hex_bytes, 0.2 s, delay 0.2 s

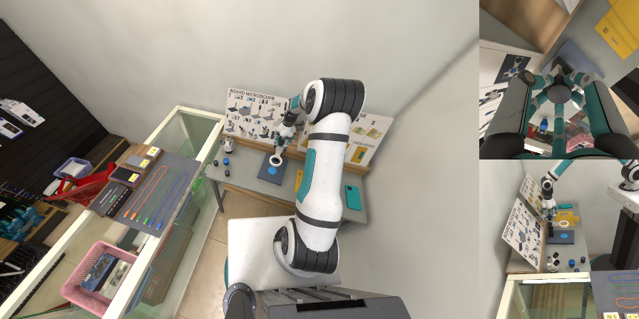R 254 728 632, 0 100 0, -56 0 -83, 41, tips 0 -28 147, 26 -9 148, 17 23 148, -16 23 148, -27 -8 148. Base. Camera 927, 0 82 57, 100 0 0

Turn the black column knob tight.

8017F48007FE7FFD13DBB80087A7AA7638347767A878578185F77277F8A4831777800800800
